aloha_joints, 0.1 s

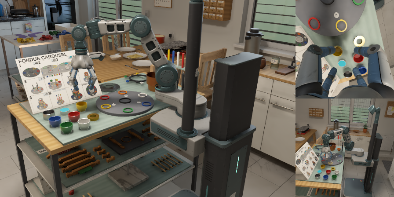R joints -8 -43 21 83 -1 76 -58, 488 345 171, 0 1 -100, -33 95 1, 80, tips 0 -50 157, 49 0 157, 0 49 157, -49 0 157. Torso joints 588. Base. Camera -762 990 673, 70 -60 -39, -65 -76 1
[-0.137, -0.745, 0.366, 1.447, -0.010, 1.320, -1.011, 0.50, 0.000, -0.050, 0.157, 0.049, 0.000, 0.157, 0.000, 0.049, 0.157, -0.049, 0.000, 0.157, 0.588, 0.000, 0.000, 0.000]

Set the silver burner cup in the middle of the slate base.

[-0.253, -0.647, 0.556, 1.227, 0.004, 1.324, -1.042, 0.50, 0.000, -0.049, 0.157, 0.050, 0.000, 0.157, 0.000, 0.050, 0.157, -0.050, 0.000, 0.157, 0.588, 0.000, 0.000, 0.000]
